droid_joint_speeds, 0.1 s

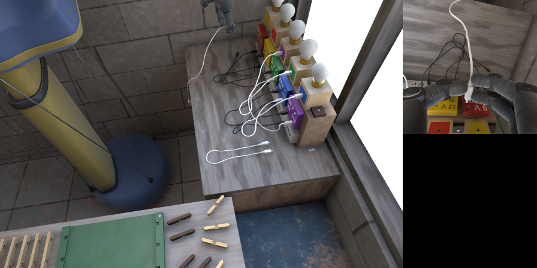R joints 90 37 -106 114 -68 -13 84, 703 -122 1036, 15 8 -99, 16 98 10, 4, tips 0 -15 158, 15 11 159, -15 13 160. Torso joints 908. Camera 297 -1046 1683, 14 57 -81, 93 -36 -10

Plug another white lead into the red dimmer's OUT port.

[-0.19, -0.36, -0.18, -0.59, 0.06, 0.00, -0.26, 1.00, 0.000, 0.000, 0.000, 0.000, 0.000, 0.000, 0.000, 0.000, 0.000, -0.024]
